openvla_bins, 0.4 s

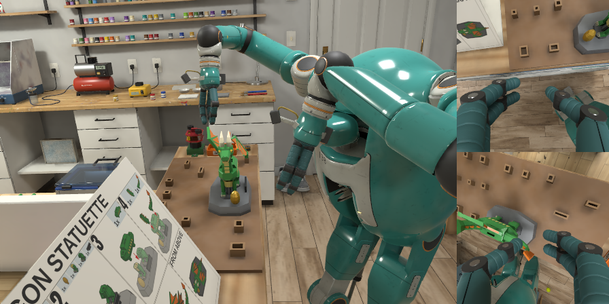R -54 -97 1082, 0 100 7, -32 -7 95, 29, tips 0 -23 145, 12 22 146, -12 23 146. L 121 59 756, -32 90 30, 20 -25 95, 36, tips 0 27 145, 12 -26 147, -12 -26 147. Base. Camera 1372, -5 -93 -36

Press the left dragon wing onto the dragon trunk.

134 128 150 139 185 139 58 128 128 128 128 128 128 128 128 128 128 128 128 128 128 128 73 128 128 128 128 128 128 128 128 128 128 128 128
